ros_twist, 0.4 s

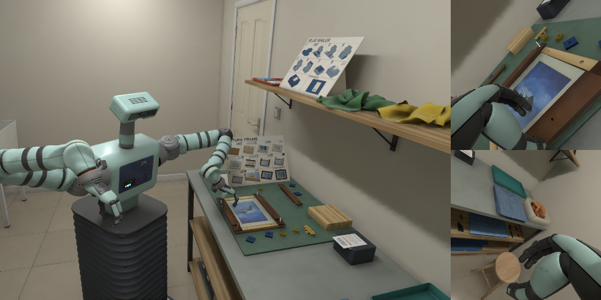R 408 -357 1153, 0 0 -100, 100 3 0, 33, tips 13 17 105, 20 62 105, 6 62 105. L 409 299 906, 0 0 -100, -64 -77 0, 44, tips 12 -11 105, 20 -67 105, 6 -68 105. Base. Camera 1068 -812 1635, -50 80 -33, 84 54 5

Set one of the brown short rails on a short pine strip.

right_twist: {linear: {x: 0.000, y: 0.000, z: 0.000}, angular: {x: 0.00, y: 0.00, z: 0.00}}
right_gripper: {position: 0.033}
right_thumb: {thumb_x: 0.000, thumb_y: 0.000, thumb_z: 0.000}
right_index: {index_x: 0.000, index_y: 0.000, index_z: 0.000}
right_middle: {middle_x: 0.000, middle_y: 0.000, middle_z: 0.000}
left_twist: {linear: {x: 0.000, y: -0.001, z: 0.057}, angular: {x: 0.00, y: 0.00, z: 0.00}}
left_gripper: {position: 0.044}
left_thumb: {thumb_x: 0.000, thumb_y: 0.000, thumb_z: 0.000}
left_index: {index_x: 0.000, index_y: 0.000, index_z: 0.000}
left_middle: {middle_x: 0.000, middle_y: 0.000, middle_z: 0.000}
cmd_vel: {linear: {x: 0.000, y: 0.000}, angular: {z: 0.000}}
